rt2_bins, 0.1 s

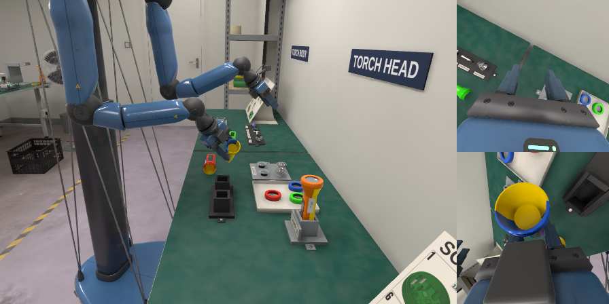R 437 34 136, 43 46 -77, -42 -66 -63, 43. L 531 364 257, 55 39 -74, 58 -82 0, 53. Base. Camera 702 -914 511, -26 90 -36, 96 28 2

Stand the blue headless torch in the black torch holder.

0 130 112 131 114 112 141 165 128 128 128 128 128 128 111 128 128 128
